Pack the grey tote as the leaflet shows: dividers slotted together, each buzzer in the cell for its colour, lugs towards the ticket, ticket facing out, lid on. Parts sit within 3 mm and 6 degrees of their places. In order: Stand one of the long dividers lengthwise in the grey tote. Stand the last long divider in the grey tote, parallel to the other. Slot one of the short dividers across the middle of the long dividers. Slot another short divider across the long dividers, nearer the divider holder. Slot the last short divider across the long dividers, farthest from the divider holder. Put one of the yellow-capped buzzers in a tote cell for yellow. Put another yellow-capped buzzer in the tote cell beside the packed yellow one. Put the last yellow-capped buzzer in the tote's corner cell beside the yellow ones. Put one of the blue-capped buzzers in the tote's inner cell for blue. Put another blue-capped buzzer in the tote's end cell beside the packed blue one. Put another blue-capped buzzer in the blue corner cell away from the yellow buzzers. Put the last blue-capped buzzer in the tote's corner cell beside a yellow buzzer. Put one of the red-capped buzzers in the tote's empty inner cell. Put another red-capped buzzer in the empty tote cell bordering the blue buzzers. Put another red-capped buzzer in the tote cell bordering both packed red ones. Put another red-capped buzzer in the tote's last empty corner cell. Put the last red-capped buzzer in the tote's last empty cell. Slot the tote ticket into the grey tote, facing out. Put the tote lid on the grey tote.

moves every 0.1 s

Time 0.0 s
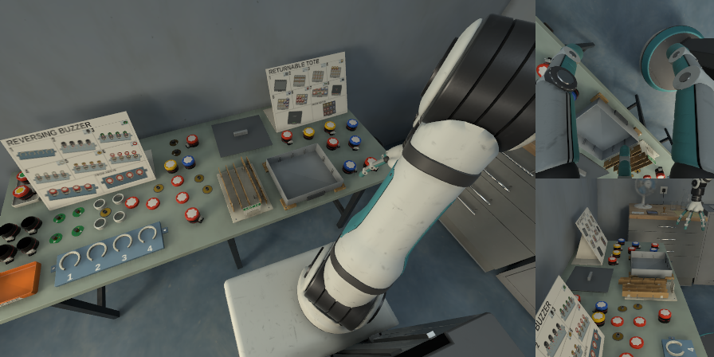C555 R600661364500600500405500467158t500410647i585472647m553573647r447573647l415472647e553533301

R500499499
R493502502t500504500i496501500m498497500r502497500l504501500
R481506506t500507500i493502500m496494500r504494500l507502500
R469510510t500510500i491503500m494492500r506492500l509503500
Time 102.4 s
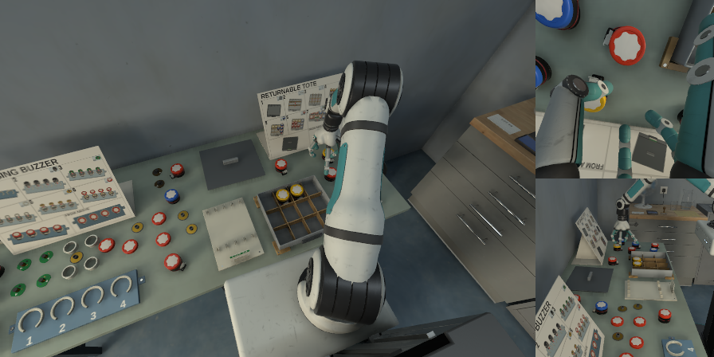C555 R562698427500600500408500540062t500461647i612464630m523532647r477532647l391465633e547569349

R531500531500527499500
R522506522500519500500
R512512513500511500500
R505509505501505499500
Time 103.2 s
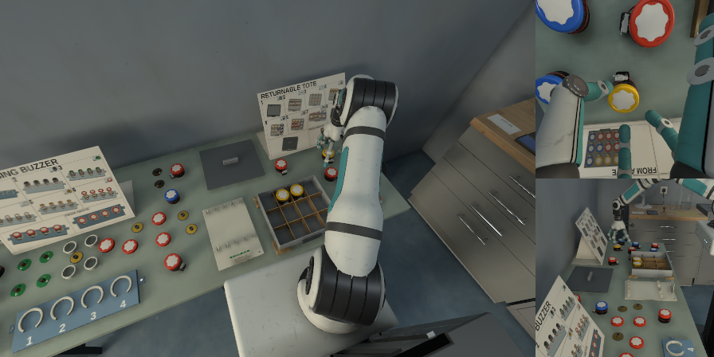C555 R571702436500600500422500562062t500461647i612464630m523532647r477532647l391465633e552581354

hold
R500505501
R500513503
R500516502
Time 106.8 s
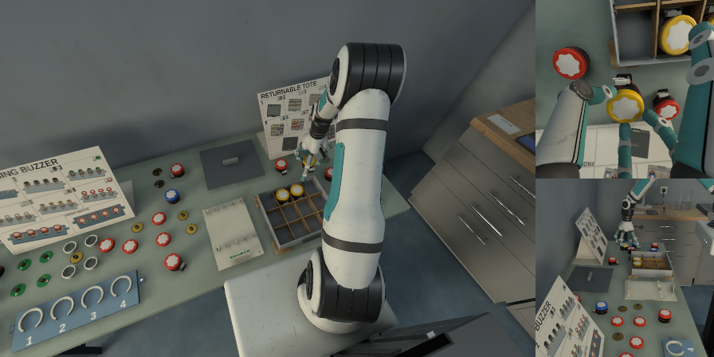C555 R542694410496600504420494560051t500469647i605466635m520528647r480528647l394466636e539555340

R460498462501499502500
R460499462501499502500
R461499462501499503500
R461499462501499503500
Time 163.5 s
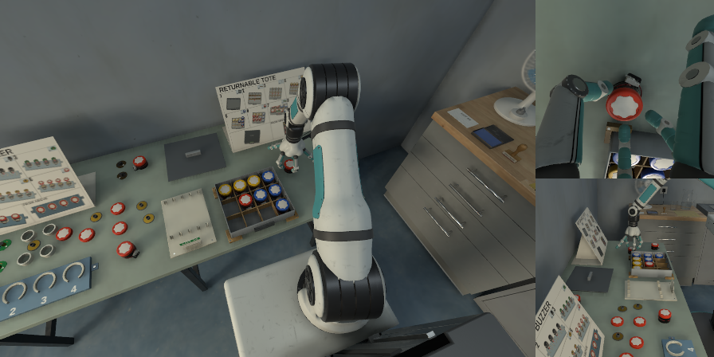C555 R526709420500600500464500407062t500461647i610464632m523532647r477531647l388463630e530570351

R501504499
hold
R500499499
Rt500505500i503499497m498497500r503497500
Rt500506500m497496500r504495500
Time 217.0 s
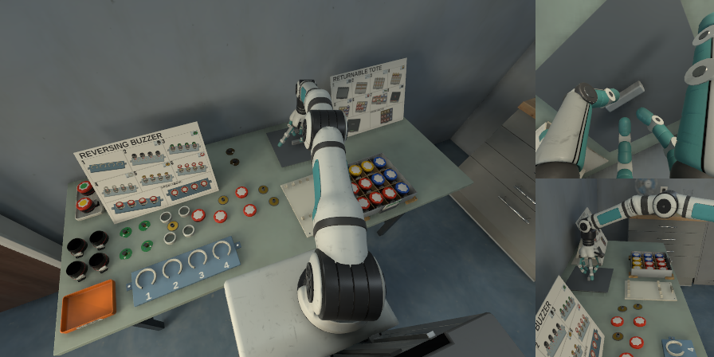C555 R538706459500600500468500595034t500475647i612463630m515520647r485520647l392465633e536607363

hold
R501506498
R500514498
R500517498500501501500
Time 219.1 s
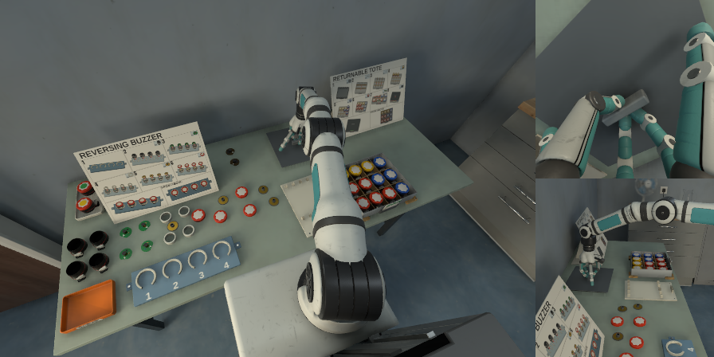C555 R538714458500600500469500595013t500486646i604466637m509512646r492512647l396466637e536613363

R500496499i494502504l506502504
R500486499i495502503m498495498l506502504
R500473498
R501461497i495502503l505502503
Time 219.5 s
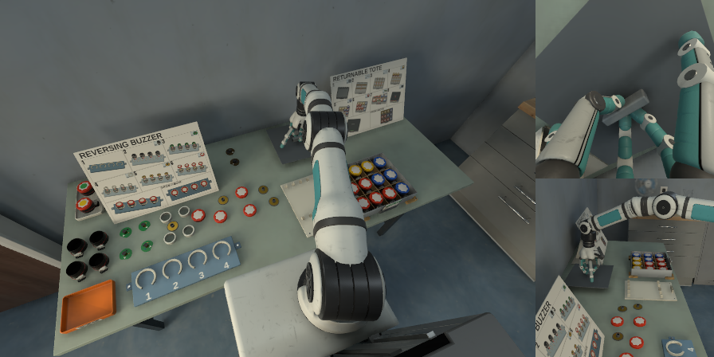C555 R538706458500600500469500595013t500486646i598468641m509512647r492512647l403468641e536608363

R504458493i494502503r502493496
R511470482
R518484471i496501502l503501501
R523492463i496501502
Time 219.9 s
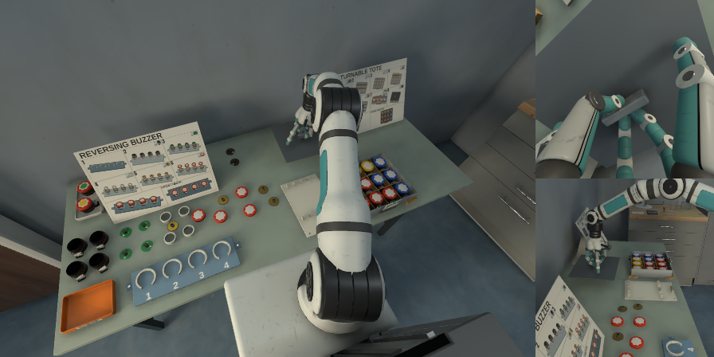C555 R544696449500600500469500595013t500486647i592470644m508512647r492512647l407470644e539589359

R526495457l503501501
R528498454l503501501
R528498454499499500500
R529498454
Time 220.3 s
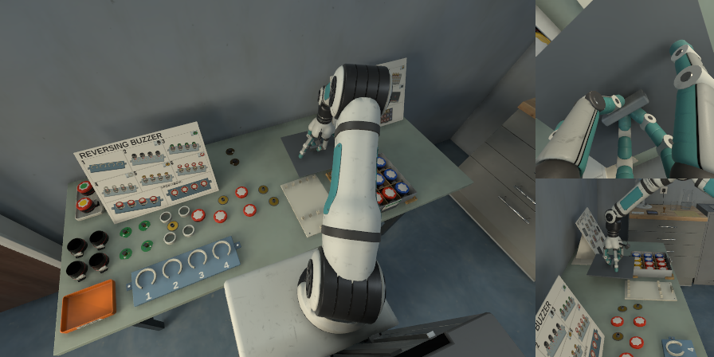C555 R556695430499600500468500595013t500486647i589471645m508512647r491512647l411471645e544571351

R529499455
R531499456
R535498459500499500500m499495498r502494497
R539498464
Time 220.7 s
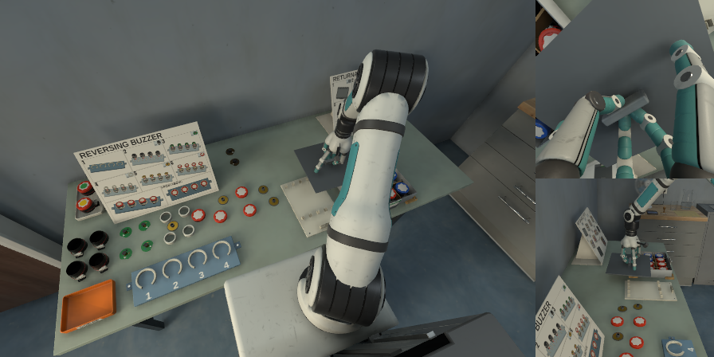C555 R571695411499600501467499594013t500486647i589471645m509512647r491512647l411471645e551561342

R543499469499499499500
R547499475499498499500
R549499481
R550498485500499500500
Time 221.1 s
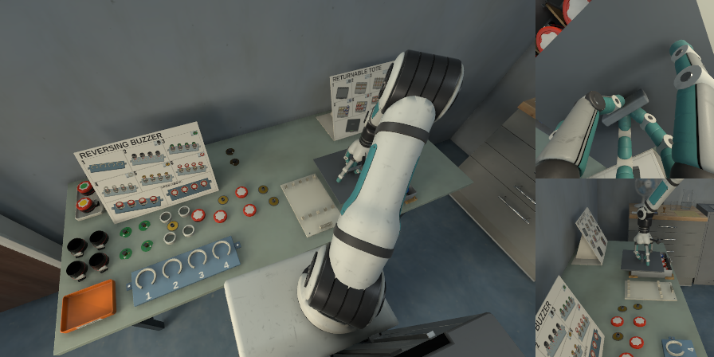C555 R592695401499600500465500594013t500486647i589471645m509512647r491512647l411471645e561559337

R550498486500498500500
R543500488
R532501491500499499500m499494497
R519501495
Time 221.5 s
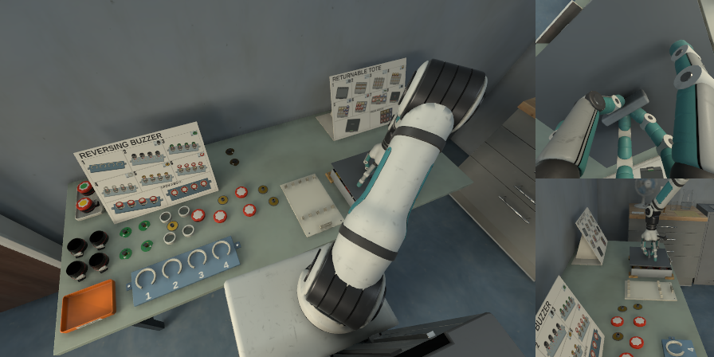C555 R609696397499600500463500593013t500486647i589471645m509512647r491512647l411471645e570562335

R507500497
hold
hold
hold
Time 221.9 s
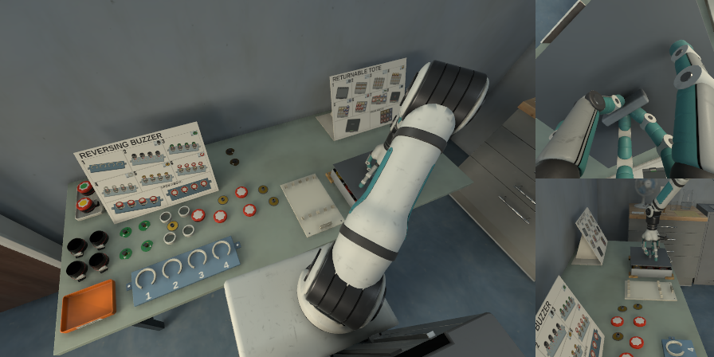C555 R610696397500600500463500593013t500486647i589471645m509511646r492512647l411471645e571562335

hold
hold
R499498499
Rm500495498r501493497
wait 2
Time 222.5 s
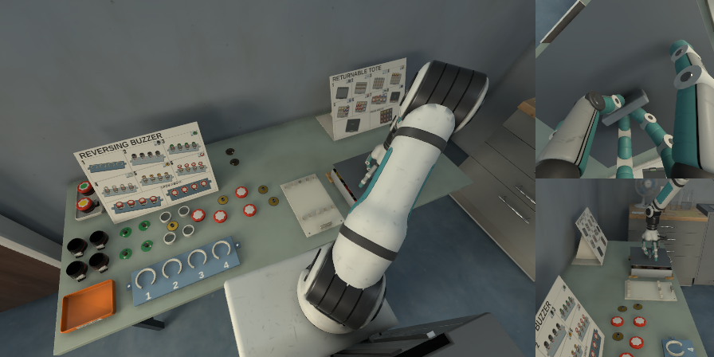C555 R609696397500600500463500593013t500486647i589471645m509511646r491511647l411471645e571562335

R500503498499500500500
R501508496
R501510496499500500500
R500508497
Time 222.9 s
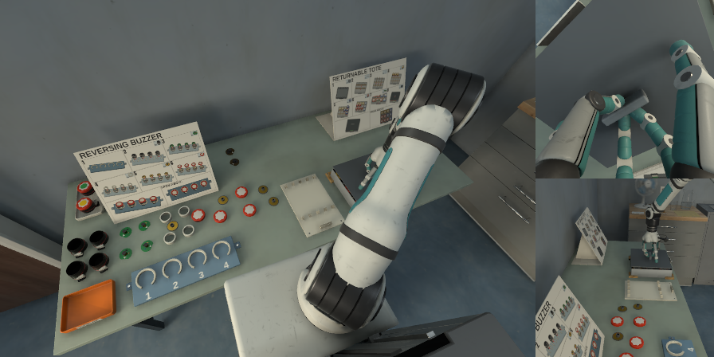C555 R610700396500600498463501593013t500486647i589471645m509511646r491511647l411471645e572564336

R500507498
R500506498
hold
hold
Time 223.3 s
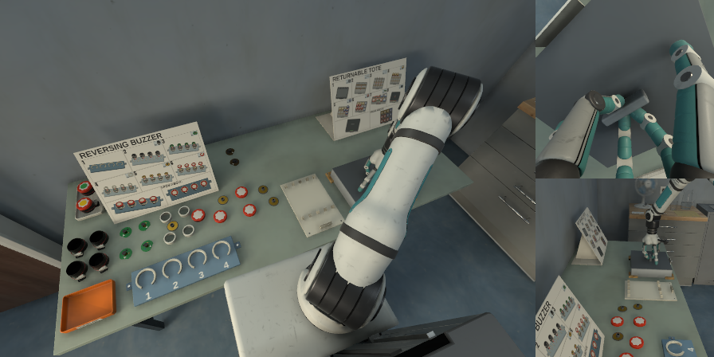C555 R610702396500600498463501593013t500486647i589471645m509511646r491511647l411471645e573566337

hold
R499501499t500506497m500496498r500495498
Rt500502499m500499499r500498499
Rt500499500m500501500r500501500
Rm501501500
Rt500499500r499501500
Rm501501500
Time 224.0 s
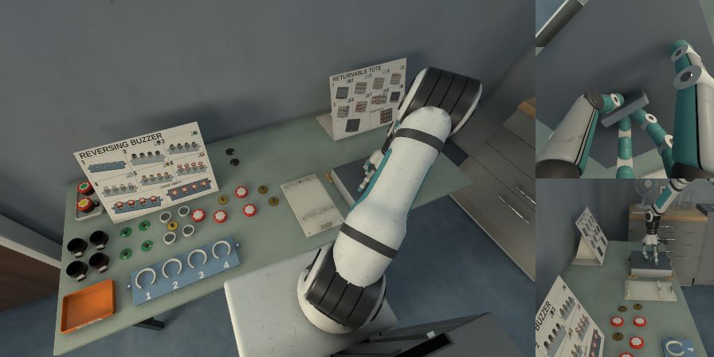C555 R610703396500600498463502593016t500484647i589471645m509513646r491513647l411471645e573566337

Rt500497499i502499499m502503500r497503500l498499499
Rt500493499i509497495m504505500r496505500l491497495
Ri513496492r496505500l487496493
Ri515495490m503504500l487496492
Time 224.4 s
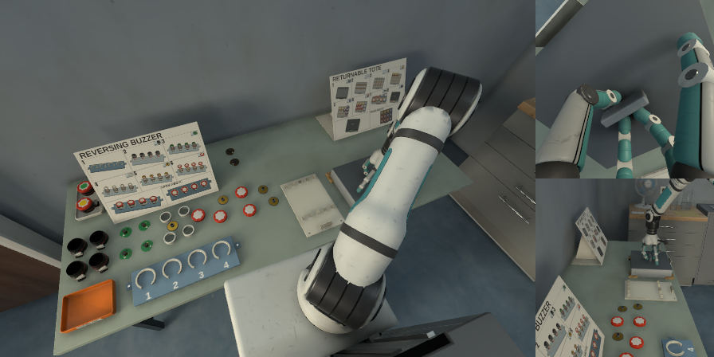C555 R610703396500600498463502593028t500477646i599468640m513517646r487517647l401468640e573566337

Ri513496491l486495490
Ri509497493
Ri507498494m500500501r500501500l493497494
Rl496499497
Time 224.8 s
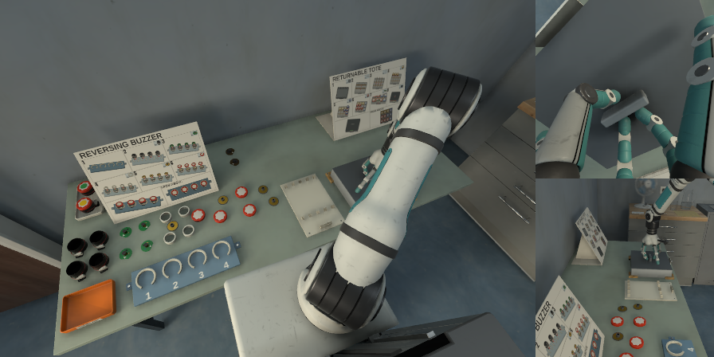C555 R610703396500600498463502593030t500477646i611464631m514519647r487518647l389464631e573566337

hold
R500496498l499500499
R500486498
R499474499t500498501m501502500r499502500
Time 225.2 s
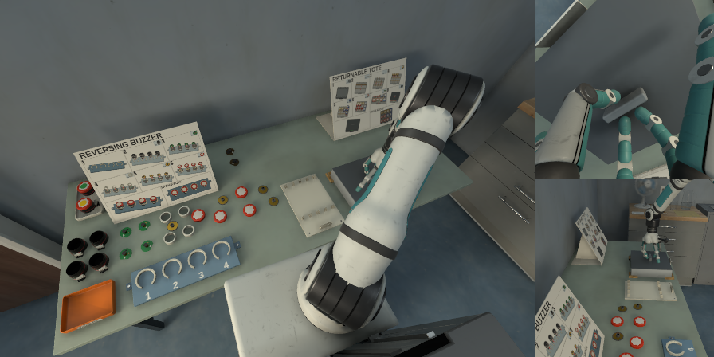C555 R610699396500600498463502593030t500477646i612464630m514518647r487519647l388464630e572565336

R499462499t500495501m503505500r496505500
R499455499t500492500m505508500r495507500
R500452499t500490500m506509500r494509500
R500453499t500489500m507509500r493509500
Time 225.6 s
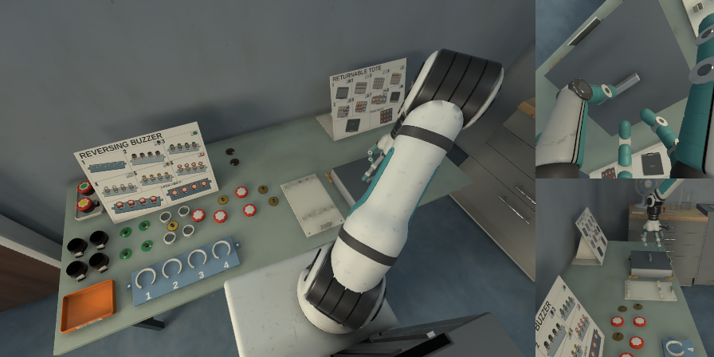C555 R610680396500600499463501593050t500467647i612464629m519526647r481527647l388464629e568555330

R500462499t500489500m507509500r493509500
R499474499t500489500m507510500r493509500
R500486499t500491500m506508500r494508500
R500495499
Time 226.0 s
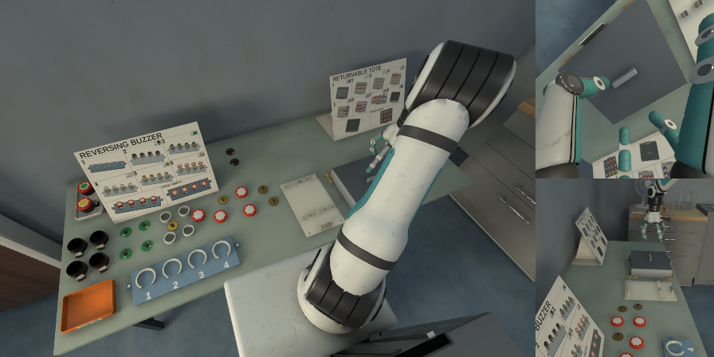C555 R610670396500600498463502593076t500454647i612464629m527537647r473537647l388464629e566550326

hold
hold
hold
hold
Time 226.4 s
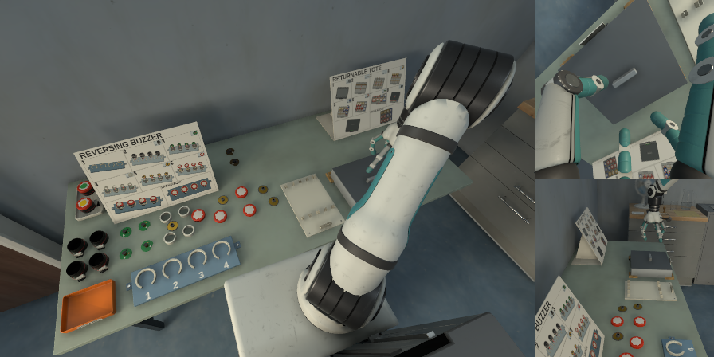C555 R610670396500600498463502593079t500452647i612464629m528538647r472539647l388464629e566550326

hold
hold
hold
hold
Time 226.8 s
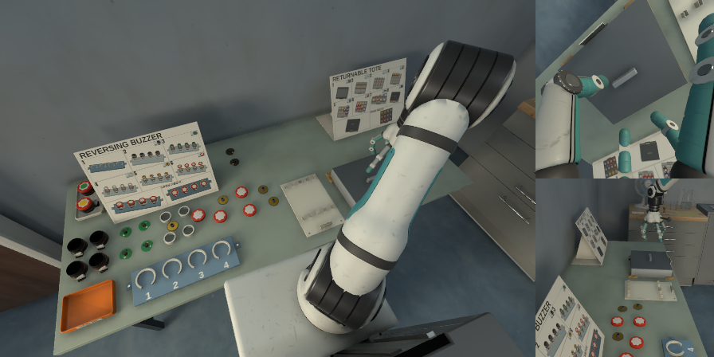C555 R610670396500600498463502593079t500452647i612464629m528538647r472539647l388464629e566550326

done
